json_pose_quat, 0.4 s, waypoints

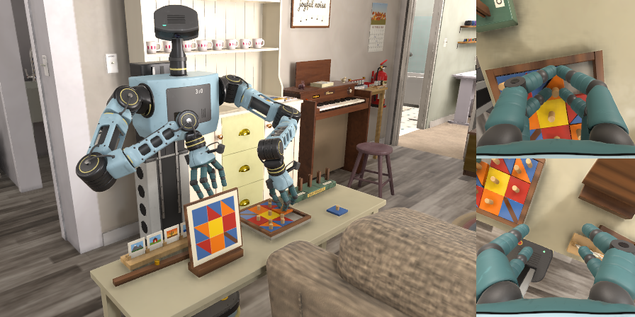R 407 -136 934, 33 14 -93, 38 -93 0, 69, tips 19 -43 131, 19 43 131, -19 43 131, -19 -43 131. L 493 117 833, 5 33 -94, 98 -19 -1, 0, tips 19 8 130, 19 -6 130, -19 -13 131, -19 12 131. Base. Camera 1298 -841 1407, -70 64 -31, 68 74 0
{"right": {"position": [0.407, -0.136, 0.934], "rotation": [0.036, -0.965, -0.189, -0.181], "gripper": 0.069, "thumb": [0.019, -0.043, 0.131], "index": [0.019, 0.043, 0.131], "middle": [-0.019, 0.043, 0.131], "ring": [-0.019, -0.043, 0.131]}, "left": {"position": [0.493, 0.117, 0.833], "rotation": [0.110, -0.761, -0.627, -0.127], "gripper": 0.000, "thumb": [0.019, 0.008, 0.130], "index": [0.019, -0.006, 0.130], "middle": [-0.019, -0.013, 0.131], "ring": [-0.019, 0.012, 0.131]}, "base": [0.000, 0.000, 0.000]}

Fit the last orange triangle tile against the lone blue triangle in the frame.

{"left": {"position": [0.489, 0.118, 0.827], "rotation": [0.109, -0.761, -0.627, -0.127], "thumb": [0.019, 0.006, 0.130], "index": [0.019, -0.002, 0.129], "middle": [-0.019, -0.009, 0.130], "ring": [-0.019, 0.009, 0.130]}}
